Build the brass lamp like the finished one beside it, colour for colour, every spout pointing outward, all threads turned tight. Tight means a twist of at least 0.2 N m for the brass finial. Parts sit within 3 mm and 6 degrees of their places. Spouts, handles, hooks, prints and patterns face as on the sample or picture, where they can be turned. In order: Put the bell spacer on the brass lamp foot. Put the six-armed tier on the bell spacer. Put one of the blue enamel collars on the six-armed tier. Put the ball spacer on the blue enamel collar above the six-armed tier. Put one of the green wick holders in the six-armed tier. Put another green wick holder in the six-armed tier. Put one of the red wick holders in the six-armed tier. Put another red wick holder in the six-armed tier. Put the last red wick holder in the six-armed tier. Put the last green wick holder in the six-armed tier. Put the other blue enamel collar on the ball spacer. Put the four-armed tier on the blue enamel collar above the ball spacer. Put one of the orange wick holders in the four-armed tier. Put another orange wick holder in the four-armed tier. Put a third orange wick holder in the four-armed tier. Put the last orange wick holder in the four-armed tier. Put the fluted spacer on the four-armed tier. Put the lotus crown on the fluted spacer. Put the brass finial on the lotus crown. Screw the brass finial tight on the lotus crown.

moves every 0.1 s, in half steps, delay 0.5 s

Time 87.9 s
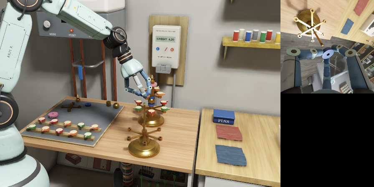C522 R500605499546587481580450467028t500480633i520510649m480510648e403511475

R501520498503502499500
R503538499504502499500
R503538499
R500528500
R498520499
R500512500
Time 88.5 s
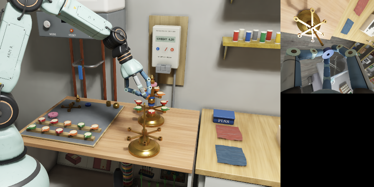C522 R500605499546587481580450467028t500480633i520510649m480510648e403511475

R500506500
hold
hold
hold
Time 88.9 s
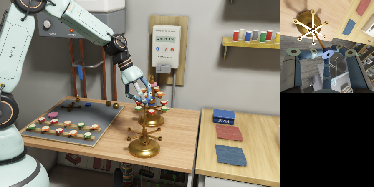C522 R500612498546587482580451465028t500480633i520510649m480510648e405512477

R500518500
R500540500
R500562500
R500574500
